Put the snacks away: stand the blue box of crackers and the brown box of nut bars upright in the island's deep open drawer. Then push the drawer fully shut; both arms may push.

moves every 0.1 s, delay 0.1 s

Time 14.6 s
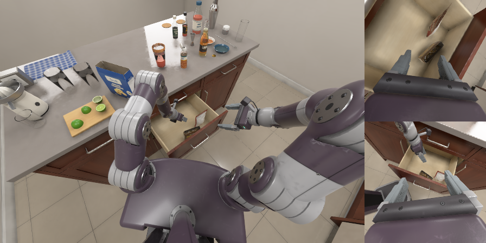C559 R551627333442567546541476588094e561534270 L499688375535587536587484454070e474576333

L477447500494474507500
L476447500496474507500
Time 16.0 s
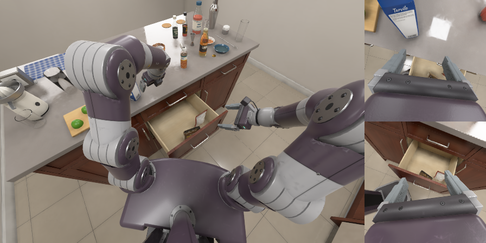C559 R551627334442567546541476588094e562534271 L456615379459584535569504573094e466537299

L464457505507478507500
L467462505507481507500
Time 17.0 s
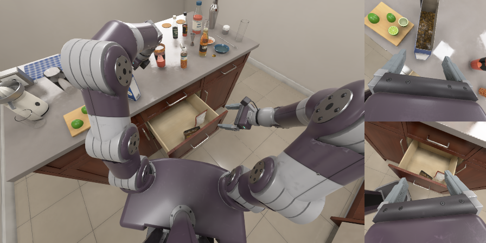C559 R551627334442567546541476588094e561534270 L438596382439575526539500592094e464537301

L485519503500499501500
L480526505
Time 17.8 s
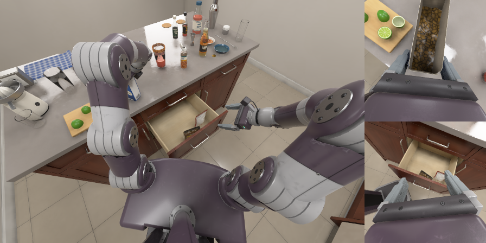C559 R551627333442567546541476588094e562534270 L424615387438575524537501593076e460542310

L496504500501500500500
hold
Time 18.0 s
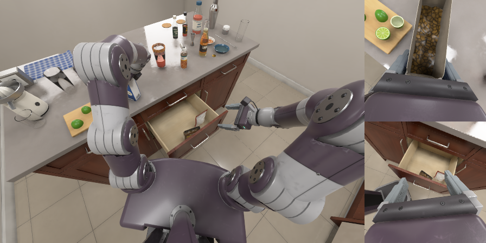C559 R551627333442567546541476588094e562534270 L423617387438575524537501593076e459543311

hold
L500499500500500500476
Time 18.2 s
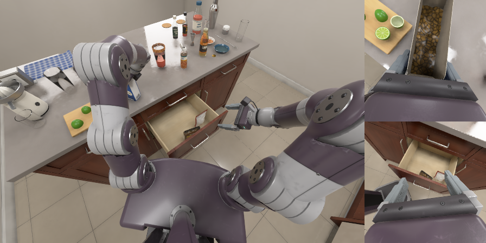C559 R551627333442567546541476588094e562534270 L422617387438575524537500593076e459543311

L500499500
hold
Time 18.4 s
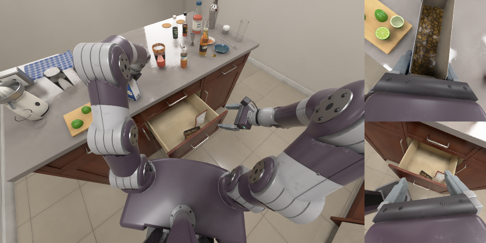C559 R551627334442567546541476588094e561534270 L422617388438575524537500593066e459543311

hold
hold
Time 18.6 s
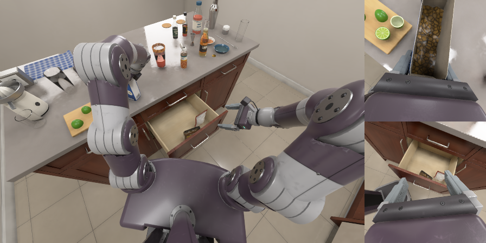C559 R551627334442567546541476588094e562534270 L422617387438575524537500593065e459543311

hold
L500494498
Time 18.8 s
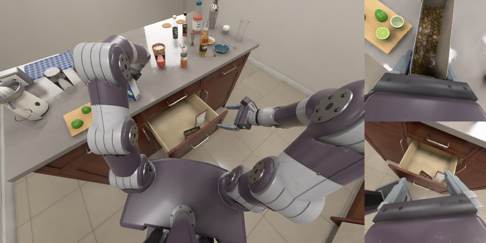C559 R551627334442567546541476588094e562534271 L422617388438575524537500593065e459543311

L501488498500501500500
L505480496501503501500
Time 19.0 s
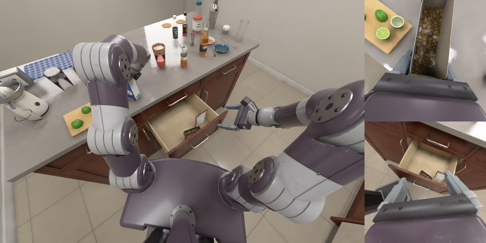C559 R551627333442567546541476588094e562534270 L422616387439575524537501593065e459543311

L511475494501505501500
L518476492501509501500
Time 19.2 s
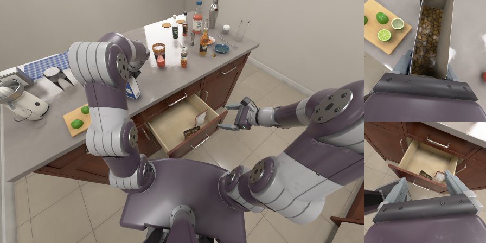C559 R551627333442567546541476588094e562534270 L424612386439575526540500592065e459542308

L524481492501514501500
L528486491501517501500
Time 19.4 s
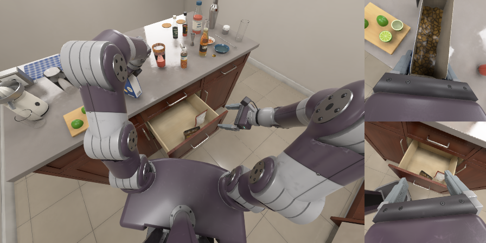C559 R551627333442567546541476588094e562534270 L428607385441575531547500588065e460539304

L531490490501518501500
L532492489500518501500
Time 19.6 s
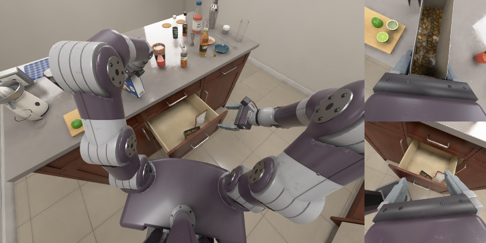C559 R551627333442567546541476588094e562534270 L434605383446574539558500581065e461536298

L532492489500519500500
L532493488500519500500
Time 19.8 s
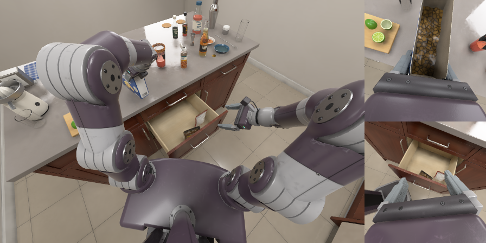C559 R551627333442567546541476588094e562534270 L441603381451574546569500573065e462534293

L533494487500519500500
L533495486500519500500
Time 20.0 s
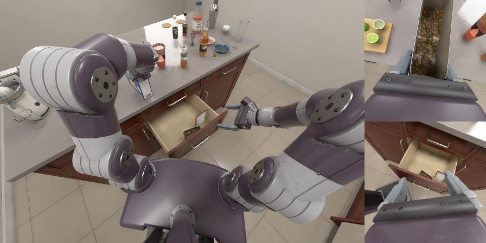C559 R551627334442567546541476588094e562534270 L448602379458574553578500562065e462533287

L533495486500519500500
L533496486501519500500
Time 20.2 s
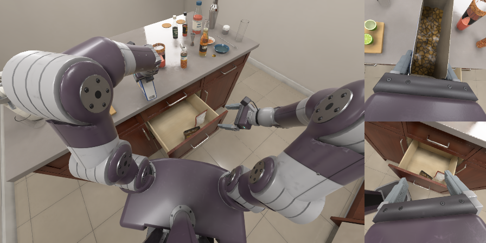C559 R551627334442567546541476588094e562534270 L455601377466574558586500550065e462532282

L533497486501519500500
L534499485500519500500
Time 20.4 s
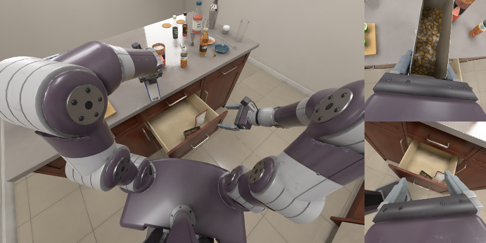C559 R551627334442567546541476588094e562534271 L462601374475574563593500538065e461531277

L534500485500519500500
L533502485501519500500
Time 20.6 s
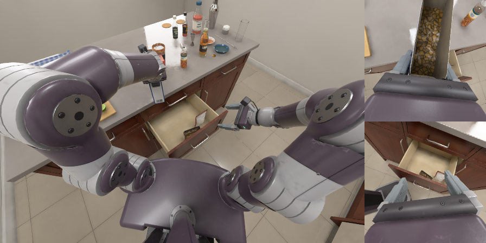C559 R551627334442567546541476588094e562534271 L469601371483574565597500525065e460531274

L532504485501520500500
Re500501500 L532507484500520500500e498496494
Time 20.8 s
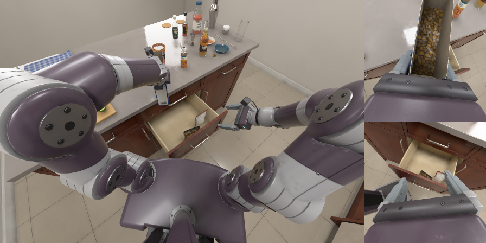C559 R551627334442567546541476588094e562534271 L476602368493574567599500511065e460530270

L531511485500519500500
L529517487500519500500
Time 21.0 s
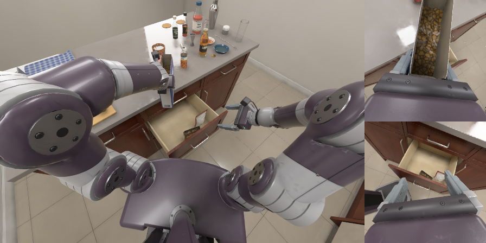C559 R551627334442567546541476588094e561534271 L483605365502574567600500496065e459531269

L526524490500519499500
L521532495500519500500
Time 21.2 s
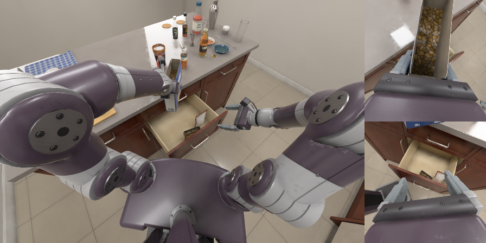C559 R551627334442567546541476588094e561535271 L489609363512574566598500482065e459530269

L516539500500519500500
L510546504500518500500
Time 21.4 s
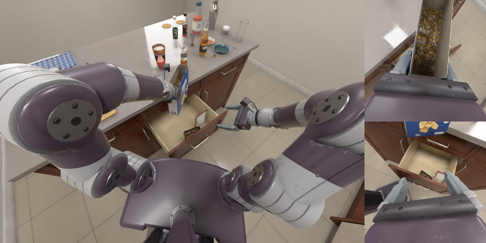C559 R551627334442567546541476588094e561535271 L494617362521574564595501468065e461531273

L504550507500517500500e508524537
Re500499501 L500552508500515500500
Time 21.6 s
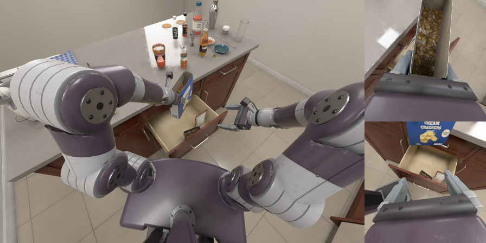C559 R551627333442567546541476588094e561534270 L496627363530574561590500456065e463533280

L497553509500514500500
L495551511500513500500
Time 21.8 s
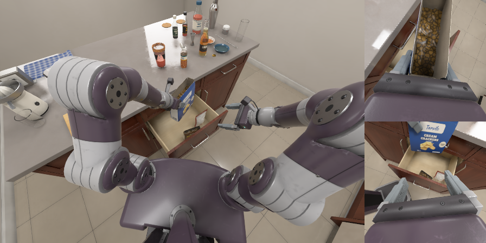C559 R551626334442567546541476588094e561534270 L496637365536574557584500446065e464538289

L493554509500512500500
L492553508501510500500
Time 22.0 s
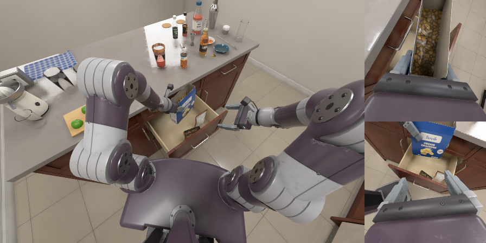C559 R551627333442567546541476588094e561533270 L495649368542574552578500438065e465545300

L492554507501509500500
L491553506500508500500
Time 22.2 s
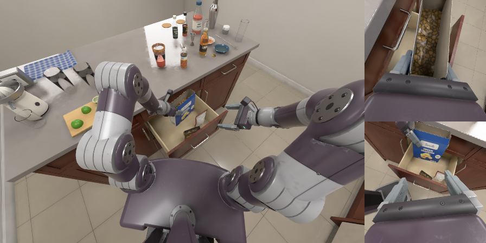C559 R551627333442567546541476588094e562533270 L493661370546574550573501432065e464553309

L491553506500508500500
L491554506500506500500
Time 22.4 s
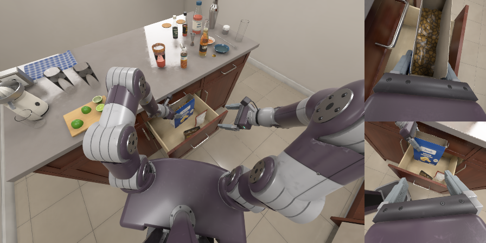C559 R551627333442567546541476588094e561533270 L492672371549574546569500427064e462562318

L490554506501504500500
L490554507501502500500
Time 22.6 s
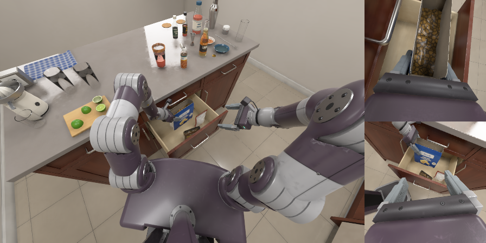C559 R551627333442567546541476588094e562533270 L490684373551574544565500424064e461572325

L491553506500501499500
L493554505
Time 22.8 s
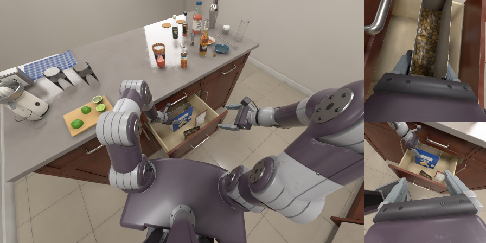C559 R551627333442567546541476588094e562533270 L489695375551574543564501423064e459583330

L496554503501501500500
L499552500501501500500
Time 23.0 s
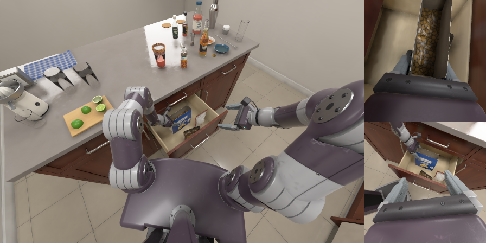C559 R551627333442567546541476588094e562533270 L487707376552574543563500423064e458594334

L501548497500501500500
L502541496500501500500
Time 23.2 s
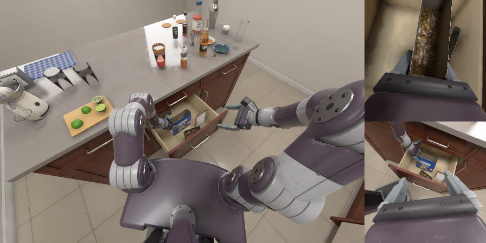C559 R551627333442567546541476588094e562533270 L488718376552574542562500422064e457606335

L501533497
L500522498
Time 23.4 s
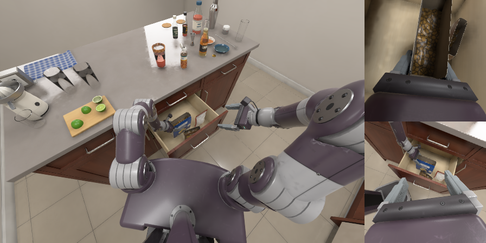C559 R551627333442567546541476588094e561533270 L488727376553574541562500421064e458615336

L500513498
hold
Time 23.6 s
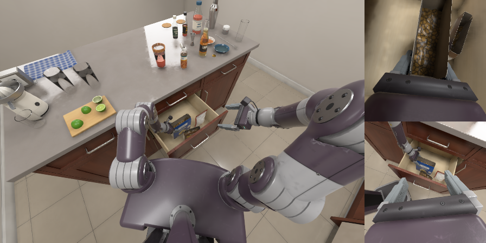C559 R551627333442567546541476588094e562533270 L488731376552574541562500421064e458620336

hold
hold
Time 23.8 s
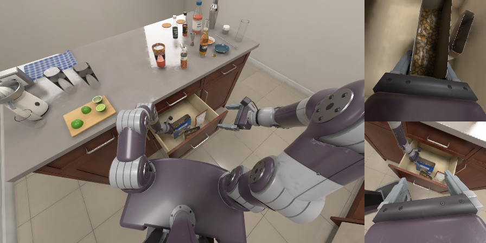C559 R551627333442567546541476588094e562533270 L488732376552574542562501421064e458622336

L499500499501501499500
L499502500
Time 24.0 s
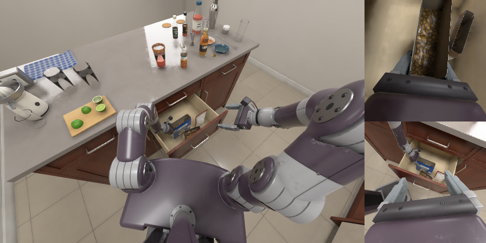C559 R551627333442567546541476588094e562533270 L488732376552574542562501421064e458621336

L500504500
L500505499
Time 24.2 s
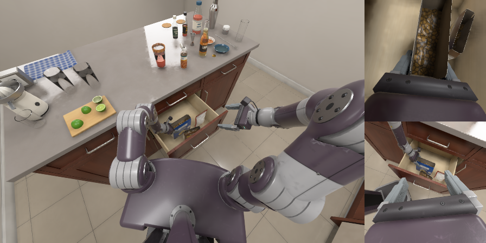C559 R551627333442567546541476588094e562533270 L488733376553574541561501421064e458622336

L500505498
L500505498
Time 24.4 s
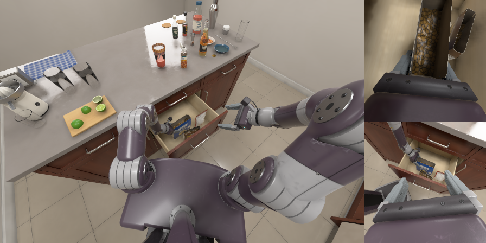C559 R551627333442567546541476588094e562533270 L488734376554573543561501421064e457624336

L500506499
L500498499499500500500
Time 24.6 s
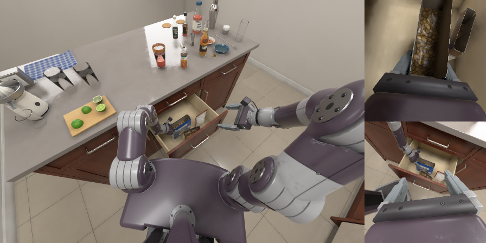C559 R551627334442567546541476588094e562534271 L488734376554572543561501421064e457625336

hold
hold
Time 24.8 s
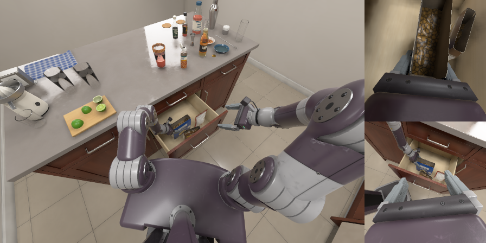C559 R551627334442567546541476588094e562533271 L488734376554573543561501421064e457625335

hold
hold
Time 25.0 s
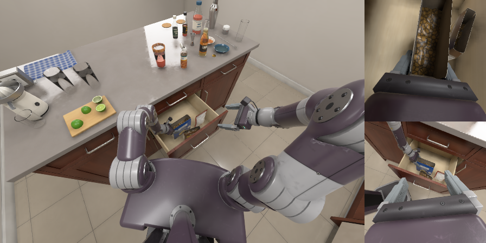C559 R551627333442567546541476588094e562533270 L488734376554573542561501421064e457625335

hold
R500503499500497497500 L500499500499500501522
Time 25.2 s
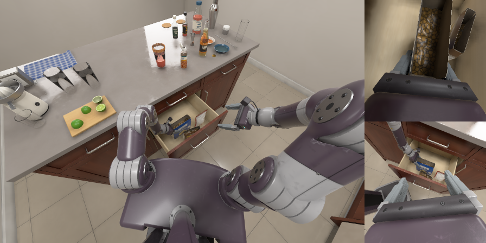C559 R551627333442567546541476588094e562533270 L488734376554573542561501421064e457625335

R500507500500494493500 L500498499
R501514500499490488500 L499493498
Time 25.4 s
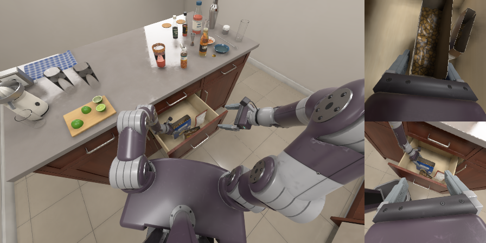C559 R551628333443569544538475589094e562534271 L488734376553573542561501421086e457624336

R502519501499486483500 L498485497
R502523501499482479500 L496473496
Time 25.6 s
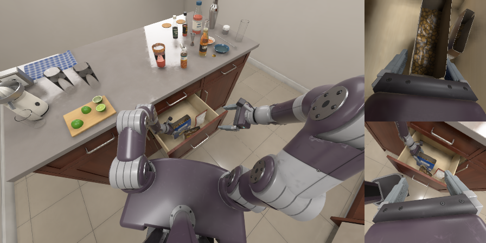C559 R552631334446575539528472592094e562534272 L488732375553574542561500421086e457623336

R503526501500480476500 L495463494
R504527502500479476500 L493455489499500501500
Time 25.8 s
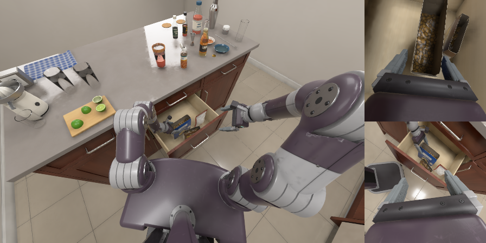C559 R552637334454583531510470595094e561534275 L487726374553574542562501421086e457618335

R504528502501478476500 L491452484
R504528503502478476500 L490452480498501500500
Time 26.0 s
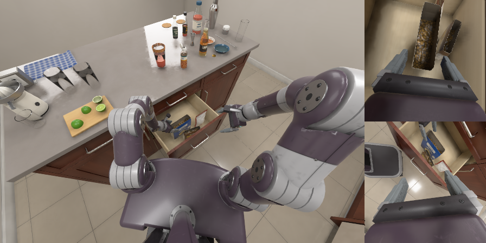C559 R553643335464590525489470595094e561535279 L485716372552574542562501421086e456608335

R505528503503478477500 L488453476
R504529504504477478500 L487454473498501499500
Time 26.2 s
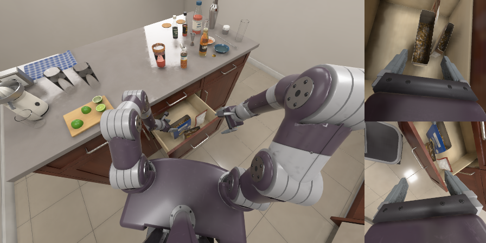C559 R554649336476595521468472591094e559537283 L483706368552575541562500421086e454598332

R504530504505476479500 L486455473499501498500
R504530505507476480500 L485456473
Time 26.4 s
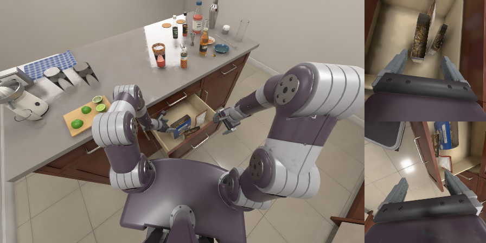C559 R555655337488597521449476583094e557539288 L480697362552575540562499421086e452588328

R503531505508475481500 L485457472
R502531504509474483500 L486459474500500499500
